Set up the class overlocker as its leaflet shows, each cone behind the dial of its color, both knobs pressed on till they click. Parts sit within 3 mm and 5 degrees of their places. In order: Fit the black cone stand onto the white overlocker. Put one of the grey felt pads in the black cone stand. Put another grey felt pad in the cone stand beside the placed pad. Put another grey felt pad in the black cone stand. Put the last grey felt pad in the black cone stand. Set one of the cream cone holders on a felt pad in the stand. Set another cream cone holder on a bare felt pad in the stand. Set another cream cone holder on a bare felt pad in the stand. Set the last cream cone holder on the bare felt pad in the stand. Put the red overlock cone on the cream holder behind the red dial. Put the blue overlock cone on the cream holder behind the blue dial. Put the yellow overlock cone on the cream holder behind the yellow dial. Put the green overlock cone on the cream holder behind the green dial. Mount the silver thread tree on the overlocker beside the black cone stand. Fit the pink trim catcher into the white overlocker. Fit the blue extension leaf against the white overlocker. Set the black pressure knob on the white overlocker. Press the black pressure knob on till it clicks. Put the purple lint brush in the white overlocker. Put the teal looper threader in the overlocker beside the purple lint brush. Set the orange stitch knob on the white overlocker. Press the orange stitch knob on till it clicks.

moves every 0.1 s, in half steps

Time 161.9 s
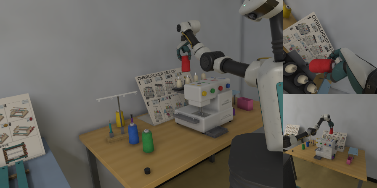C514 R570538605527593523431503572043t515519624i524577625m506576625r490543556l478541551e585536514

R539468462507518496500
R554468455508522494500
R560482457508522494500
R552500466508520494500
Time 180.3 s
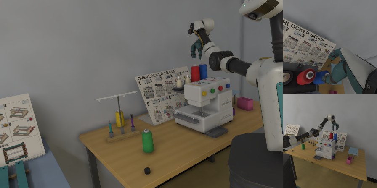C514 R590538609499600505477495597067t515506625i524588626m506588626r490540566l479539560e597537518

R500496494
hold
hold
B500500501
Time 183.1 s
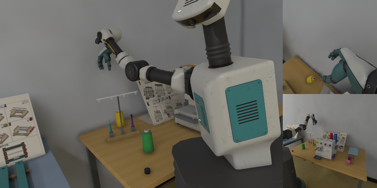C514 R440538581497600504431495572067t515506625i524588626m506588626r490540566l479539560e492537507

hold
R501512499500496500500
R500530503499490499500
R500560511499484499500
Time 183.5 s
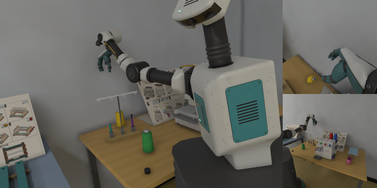C514 R439542582497600504428496569067t515506625i524588626m506588626r490540566l479539560e493539508

R499582516497480500500
R503598520497478500500
R509602520499476499500
R516604518499476499500
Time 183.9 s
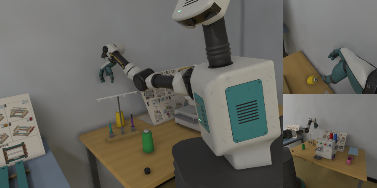C514 R440562586498600502418497558067t515506625i524588626m506588626r490540566l479539560e500550514

R520604516499476499500
R526602516497476500500
R530602515499474499500
R536600515499474499500
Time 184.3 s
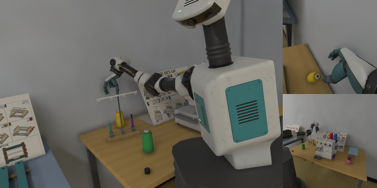C514 R444583590499600501410499543067t515506625i524588626m506588626r490540566l479539560e513560521

R537596510499474499500
R534584508500478500500
R527570504500484500500
R518546498500490500500
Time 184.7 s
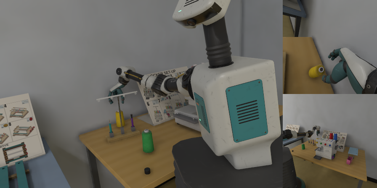C514 R449599592500600500405500530067t515506625i524588626m506588626r490540566l479539560e521562524

R511526494500494500500
R506508494
R506500494
hold
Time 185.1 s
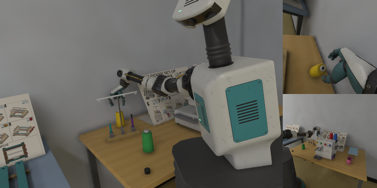C514 R450602592500600500404500528067t515506625i524588626m506588626r490540566l479539560e522563524

hold
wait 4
R505494491
hold
hold
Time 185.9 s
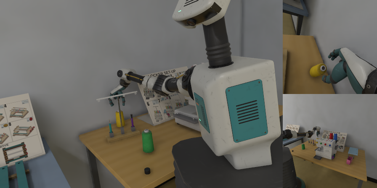C514 R450602592500600500404500529067t515506625i524588626m506588626r490540566l479539560e523563524

hold
R506514494499498501500
R506532494499496501500
R506552494
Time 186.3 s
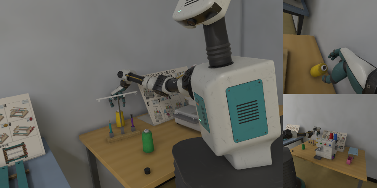C514 R450605592500600500404500527067t515506625i524588626m506588626r490540566l479539560e523564524

R507560496500496500500t500505500i500496500m500495500
R506560494
R504548493m500495500
R504532493t500504500i500496500m500496500
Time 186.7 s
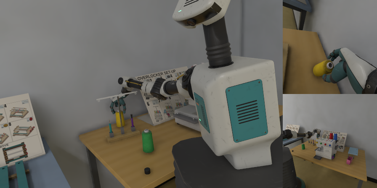C514 R450617592500600499403500526058t515510625i524584626m506583626r490540566l479539560e519567522

R506516494t500502500i499499500m500498500
Rt500509500i499496500m500495499r500500498l500500498
Rt500502500i500499500m500498500r500500499l500501500
Rt500508499i500495499m500495499r500500498l500500498
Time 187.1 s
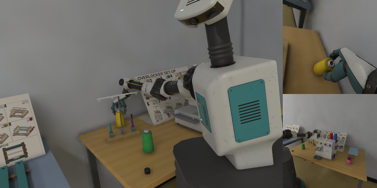C514 R451618593499600500403499526049t515516625i523581626m506579625r490540565l479539559e519567521

Rt500503500i500495500m500495500r500500501l500500501
Rt500504500i500495500
Rt500499500i500499500m501500500
Rt500508498i500497499m500498499r500500499l500500499
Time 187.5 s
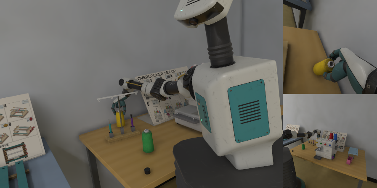C514 R451618592499600500403499526046t515517624i524578626m506577625r490540566l479539559e518567521

Rt501516497i499494499m500495498r500500497l501500497
Rt501521496i499491499m500491498
Rt502519496r500500497l501501497
Rt501519496i499488499m500490498r500500497
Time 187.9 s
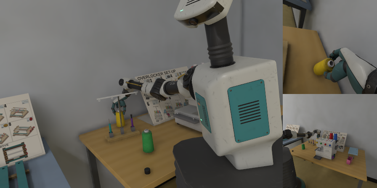C514 R451618593499600500403499526042t515520624i524579625m506576625r490540562l479540556e518567521

Rl500500498
Rr500500497l500500498
Ri499489498l500500498
hold
R496498490t502519496r500501498l500501498
R494480489
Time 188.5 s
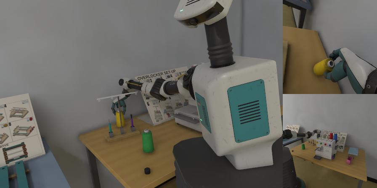C514 R451618592499600500403499526042t515520624i524578625m506576625r491540559l479540553e518567521

R484456479499496501500
R475428462500492503500r499501498l500501499
R468408447499490504500
R466402437499490504500
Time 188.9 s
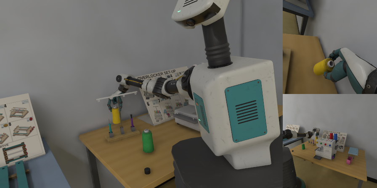C514 R445607587499600499402499521042t516520624i524578625m506575625r490541557l478541551e523566523

R464400436499490504500
R467402436497490503500r500502499
R469404437497490503500
R470402436497490503500
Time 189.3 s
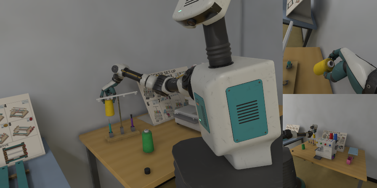C514 R438589575497600498401497515042t516520624i524578625m506575625r490543556l478542551e522563524

R471402434500492503500
R474400434499492501500
R476404436499490501500
R480408440499490501500
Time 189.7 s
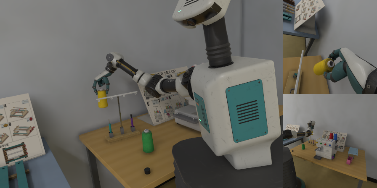C514 R432570563495600497401496509042t516520624i524578625m506575625r490543556l478542551e512561520

R485424449499490501500
R491444463499492501500
R497468477
R501486490500498500500
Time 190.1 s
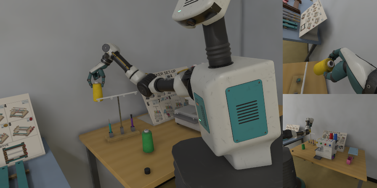C514 R429559556495600496400495504042t516520624i524578625m506575625r490543556l478542551e504558515

hold
hold
hold
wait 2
R501498499
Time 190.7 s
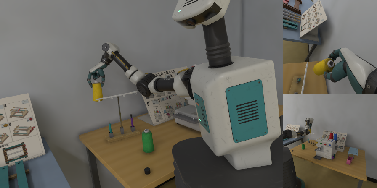C514 R429559556495600496400495503042t516520624i524578625m506575625r490543556l478542551e503558515

R503498500
hold
hold
R503496497
hold
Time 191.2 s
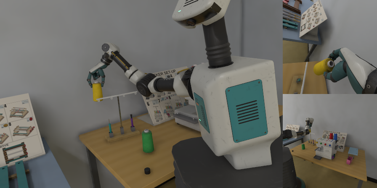C514 R429559556495600496400495504042t516520624i524578625m506575625r490543556l478542551e503558515

R503494497
R506484497e499488499
R506470497e500472497
R506450497500500503500e501452493
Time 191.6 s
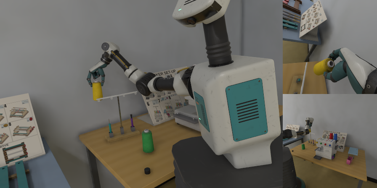C514 R429557556495600496400495504042t516520624i524578625m506575625r490543556l478542551e503556515

R506440497e494438489
R506436497e490434485
R501442496e487436485
R501450496e493442487
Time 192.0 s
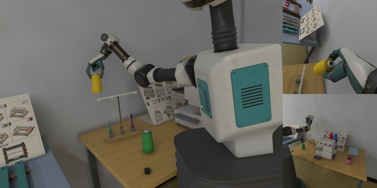C514 R429545556494600496400494503042t516520624i524578625m506575625r490543556l478542551e502544512

R501456496e497446492
R503454497e500446492
R503454497e500444492
R503454497e500444492
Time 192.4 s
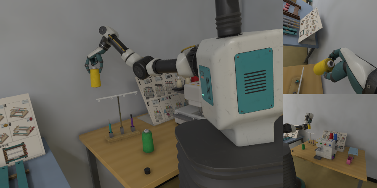C514 R429537556494600496400494504042t516520624i524578625m506575625r490543556l478542551e502533511

R501460496501500499500e501448493
R501470496e504456496
hold
hold
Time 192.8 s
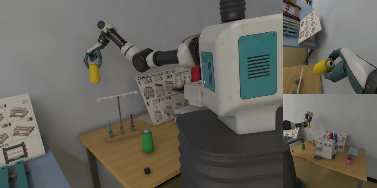C514 R429531556495600496400495503042t516520624i524578625m506575625r490543556l478542551e502526510

hold
hold
hold
hold
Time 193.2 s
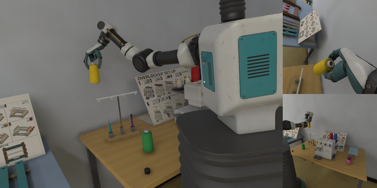C514 R428532556495600496400495503042t516520624i524578625m506575625r490543556l478542551e502526510

B500500498
B501502491
B502505479
B503508467
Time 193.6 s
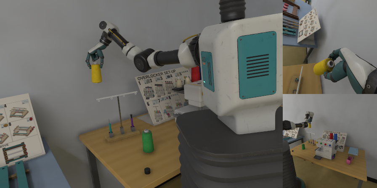C514 R432532559495600496400495506042t516520624i524578625m506575625r490543556l478542551e505526511

B504510456
B505512447
B507514437
B507516429
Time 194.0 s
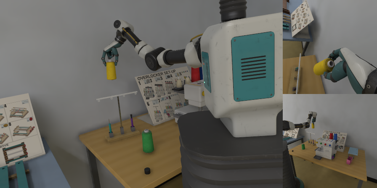C514 R455532572494600497402495521042t516520624i524578625m506575625r490543556l478542551e519526514

B508517424
B508518421
B509518418
B509518418
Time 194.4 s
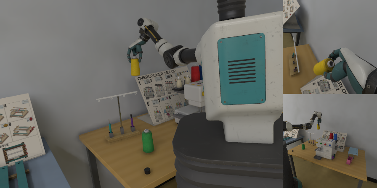C514 R493532585494600499409495542042t516520624i524578625m506575625r490543556l478542551e542526514

B509518419
B508517423
B507516429
B506515434
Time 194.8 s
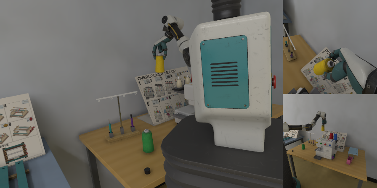C514 R531532589494600500421495561042t516520624i524578625m506575625r490543556l478542551e564526509

B506513442
B505510453
B504508463
B502506475
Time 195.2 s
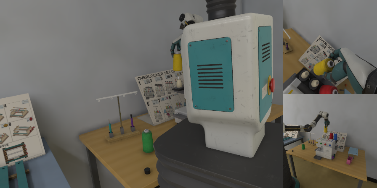C514 R557532587494600501431495572042t516520624i524578625m506575625r490543556l478542551e578526503

B501503487
hold
hold
hold
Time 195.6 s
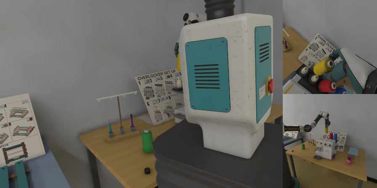C514 R561532586494600501432495574042t516520624i524578625m506575625r490543556l478542551e580526502

hold
hold
hold
hold
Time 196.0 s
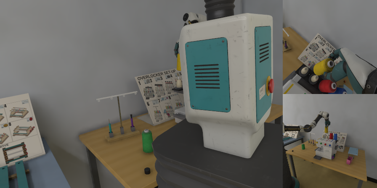C514 R561532586494600501432495574042t516520624i524578625m506575625r490543556l478542551e580526502

hold
R494496486501498499500
R484498476500494497500
R472502460500490494500
R462504450498488493500
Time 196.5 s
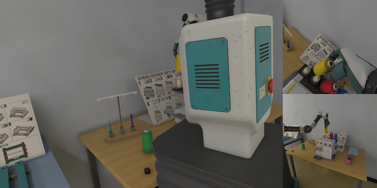C514 R558532583496600501430496571042t516520624i524578625m506575625r490543556l478542551e581529501

R465506450500488494500
R471508461498488496500
R484510476
R494508489
